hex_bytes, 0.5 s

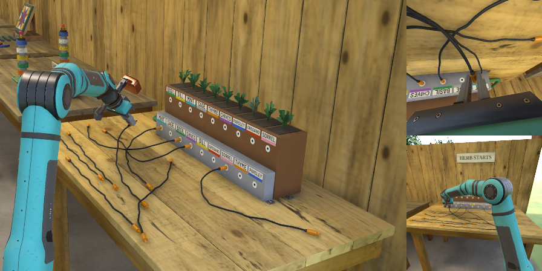R -253 621 1934, 42 76 50, -77 0 64, 12. Base. Camera 1547, 2 32 95, 100 -5 0

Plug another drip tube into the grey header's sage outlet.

6CF65DB7B9B17FF9F0FFF800800800
